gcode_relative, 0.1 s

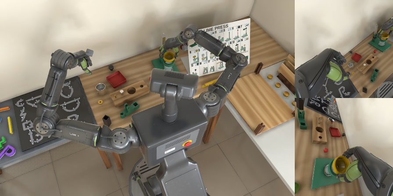R 506 -258 170, 2 0 -100, 57 82 1, 61, tips 16 9 124, 24 86 126, 6 86 125, -10 43 56, -22 42 51. L 398 225 411, -6 -25 -97, -96 26 -1, 35, tips 16 -21 125, 21 -72 125, 5 -72 125, -13 -72 122, -27 -75 109. Base. Camera -429 274 1309, 52 -21 -83, -41 -91 -3

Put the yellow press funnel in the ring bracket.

T1 G91 G1 X-0.2 Y-0.3 Z-5.4 A-0.1 B0.3 C0.0 S46.4
T2 G91 G1 X0.0 Y0.0 Z0.0 A0.0 B0.0 C0.0 S35.9
